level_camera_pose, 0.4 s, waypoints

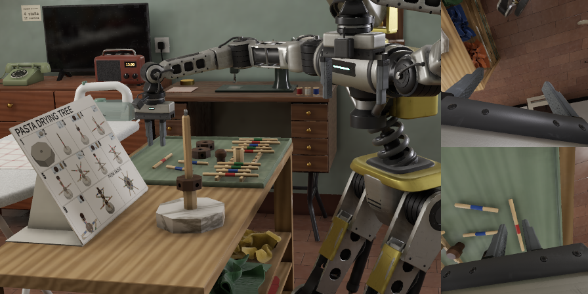R -213 509 2155, 0 100 0, -96 0 28, 29. L 248 255 1410, 0 100 0, 74 0 -67, 110. Base. Camera 1391, -1 24 97, 100 4 0
R447627789500600500404500528029 L562564603500600500574500433110 B500500500

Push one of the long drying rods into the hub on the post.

R447643789500600500404500527029
